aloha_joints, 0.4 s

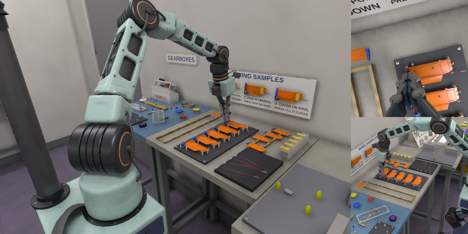R joints -38 42 -38 85 27 52 -6, 630 120 38, 20 -2 -98, 2 -100 3, 0. Torso joints 206. Base. Camera -116 -423 423, 59 71 -38, 75 -66 -7
[-0.656, 0.728, -0.657, 1.476, 0.467, 0.900, -0.112, 0.00, 0.206, 0.000, 0.000, 0.000]

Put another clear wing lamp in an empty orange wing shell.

[-0.693, 0.723, -0.681, 1.501, 0.454, 0.864, -0.069, 0.11, 0.206, 0.000, 0.000, 0.000]
